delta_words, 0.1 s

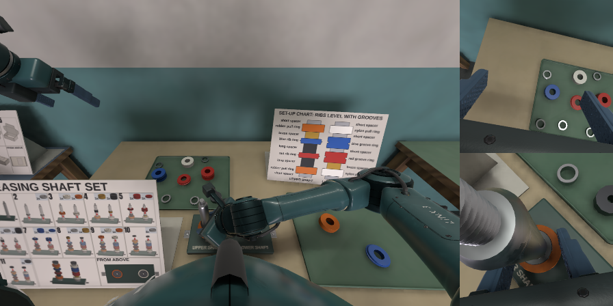R -68 464 210, -50 81 30, 50 -1 87, 49. L -409 165 388, 0 79 61, 100 0 0, 110. Base. Head 0 41. Camera 1362, 0 66 75, 100 0 0

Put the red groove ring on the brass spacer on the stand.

R right 2 up 24 near 2 L right 0 B500500500
